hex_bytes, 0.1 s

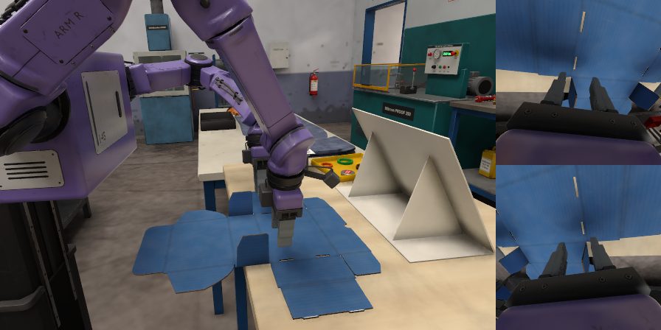R 57 338 580, -3 98 21, 13 21 -97, 46. L 26 340 809, 3 98 -20, 13 -21 -97, 46. Base. Camera 413, -1 31 95, 100 4 0

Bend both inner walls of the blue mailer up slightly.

84D94D8247C17FF8008408486AF82883C7FE80082B800800800
